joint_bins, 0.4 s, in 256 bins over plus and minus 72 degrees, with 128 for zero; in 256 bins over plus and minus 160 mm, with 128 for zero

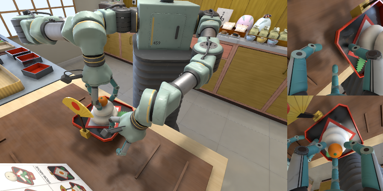R joints 90 59 -81 121 136 -121 -70, 415 -285 166, 0 0 -100, -99 11 0, 53, tips 0 -34 146, 30 17 146, -30 17 146. L joints 84 -18 -98 34 -87 89 -105, 511 -215 73, -27 -38 -88, -51 -72 47, 78, tips 0 47 147, 41 -23 147, -41 -24 147. Torso joints 336. Base. Camera 816 -183 515, -77 10 -63, 8 100 5

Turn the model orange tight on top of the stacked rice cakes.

128 128 128 128 128 128 128 82 128 131 128 126 127 128 131 126 128 128 128 128 128 128 128 128 141 128 128 128 128 128 128 128 128 128 128 128 128 128
